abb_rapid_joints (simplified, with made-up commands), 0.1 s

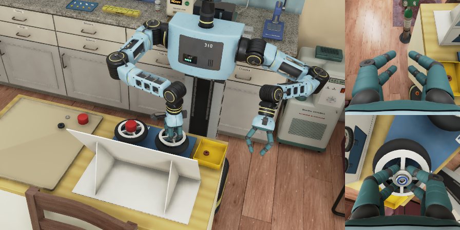R joints 82 17 -83 90 -97 94 40, 458 -5 94, 0 0 -100, -84 -54 0, 12, tips 21 -13 128, 19 16 130, -19 13 129, -19 -14 130. L joints -17 74 19 136 54 -70 131, 469 333 141, 65 -1 -76, -1 -100 0, 24, tips 19 20 130, 19 -21 131, -19 -20 131, -19 20 131. Torso joints 690. Base. Camera 1494 293 1112, -73 -21 -64, -31 95 4
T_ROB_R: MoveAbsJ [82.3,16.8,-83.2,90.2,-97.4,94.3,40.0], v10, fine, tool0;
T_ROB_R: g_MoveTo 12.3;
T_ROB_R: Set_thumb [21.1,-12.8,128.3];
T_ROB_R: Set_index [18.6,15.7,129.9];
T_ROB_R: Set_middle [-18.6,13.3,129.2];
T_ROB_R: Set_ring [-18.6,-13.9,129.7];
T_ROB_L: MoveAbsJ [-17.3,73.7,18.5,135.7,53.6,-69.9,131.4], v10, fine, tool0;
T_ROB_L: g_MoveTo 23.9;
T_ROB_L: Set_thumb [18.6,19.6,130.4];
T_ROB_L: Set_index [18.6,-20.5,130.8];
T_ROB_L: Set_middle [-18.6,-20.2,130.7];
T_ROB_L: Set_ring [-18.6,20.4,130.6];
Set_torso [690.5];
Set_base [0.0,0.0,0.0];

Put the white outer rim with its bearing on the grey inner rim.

T_ROB_R: MoveAbsJ [81.6,16.8,-83.8,90.1,-98.0,93.5,40.0], v40, fine, tool0;
T_ROB_R: g_MoveTo 0.6;
T_ROB_R: Set_thumb [18.4,12.4,113.5];
T_ROB_R: Set_index [18.6,-25.5,99.8];
T_ROB_R: Set_middle [-18.6,-24.8,100.9];
T_ROB_R: Set_ring [-18.6,26.5,99.3];
T_ROB_L: MoveAbsJ [-17.3,73.7,18.6,135.8,53.6,-70.0,131.4], v10, fine, tool0;
T_ROB_L: g_MoveTo 24.2;
T_ROB_L: Set_index [18.6,-21.2,131.1];
T_ROB_L: Set_middle [-18.6,-20.4,130.6];
T_ROB_L: Set_ring [-18.6,21.0,130.5];
Set_base [-0.1,-0.2,0.0];
